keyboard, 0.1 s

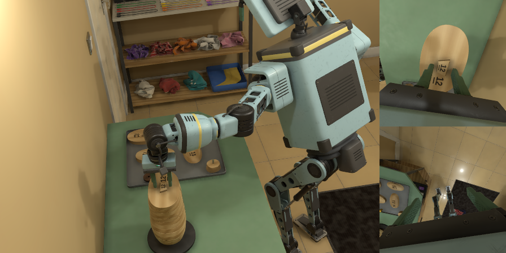R 236 933 2087, 0 100 0, 79 0 61, 110. L -181 1096 1097, 0 100 0, -100 0 -4, 42. Base. Camera 1395, -5 61 79, 100 8 0

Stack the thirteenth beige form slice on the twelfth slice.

L> a4 r10 w17 e1
